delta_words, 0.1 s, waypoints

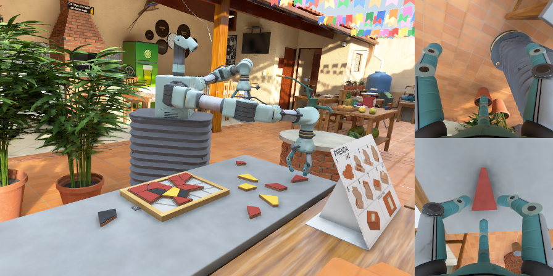R 439 408 1212, 0 100 0, -21 0 98, 54, tips 0 -35 147, 30 18 147, -30 17 147. L 232 202 1818, 0 100 -1, 19 -1 -98, 142, tips 0 82 147, 71 -41 147, -71 -41 147. Base. Camera 454, 1 23 97, 100 -6 0

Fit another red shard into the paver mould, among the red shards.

R down 24 away 2 close 1t500500500i500500500m500500500 L near 1 cw 1 B500500500
